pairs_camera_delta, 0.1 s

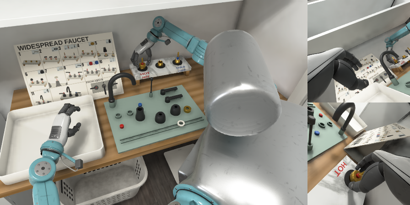R -60 -202 1111, -2 73 68, -93 23 -28, 40, tips 15 19 125, 21 74 126, 4 74 125. L -275 54 751, 14 -20 97, 7 98 20, 40, tips 15 -19 124, 21 -75 125, 4 -74 125. Base. Camera 709, 2 -73 -69

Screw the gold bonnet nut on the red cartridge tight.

R: position x=+2 y=+0 z=+0 rotation rx=+0.4 ry=-0.5 rz=-0.9 grip=+1 thumb thumb_x=+0 thumb_y=+0 thumb_z=+0 index index_x=+0 index_y=+0 index_z=+0 middle middle_x=+0 middle_y=+0 middle_z=+0 | L: position x=+0 y=+0 z=+0 grip=+1 thumb thumb_x=+0 thumb_y=+1 thumb_z=+0 index index_x=+0 index_y=+0 index_z=+0 middle middle_x=+0 middle_y=+0 middle_z=+0 | base forward=+0 left=+0 turn_left=+0.0
